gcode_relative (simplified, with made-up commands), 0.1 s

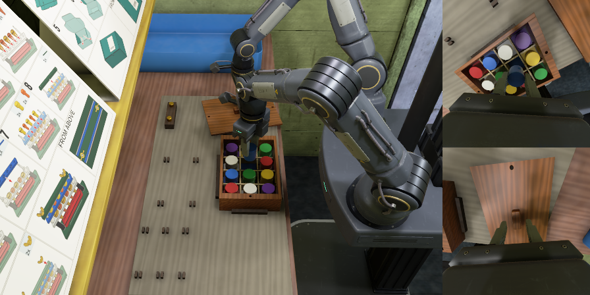R 415 -271 79, 0 0 -100, 23 -97 0, 41. L 393 -23 124, 0 0 -100, -60 -80 0, 35. Base. Camera 453 840 1050, 2 -68 -73, -100 -2 0

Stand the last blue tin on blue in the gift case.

T1 G91 G1 X-0.1 Y0.2 Z-3.9 A0.0 B0.0 C0.0 S32.9
T2 G91 G1 X0.4 Y-0.2 Z-2.3 A0.0 B0.0 C0.0 S1.0
